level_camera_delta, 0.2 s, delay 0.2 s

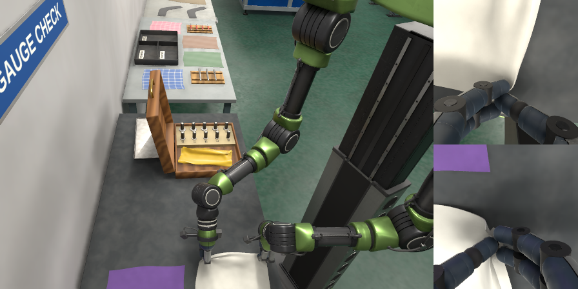R 32 964 527, 0 100 0, -12 0 99, 0, tips 0 -17 144, 12 -3 145, -12 -3 145. L 229 964 533, 0 100 1, -13 -1 99, 0, tips 0 -2 142, 12 -5 148, -12 -11 142. Base. Camera 1015, 5 66 75, 100 -7 0

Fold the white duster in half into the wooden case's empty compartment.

R501449493500500500500t500515494i500489494m500487493 L500446497500500500500t500487492i500521489m500503499 B500500500
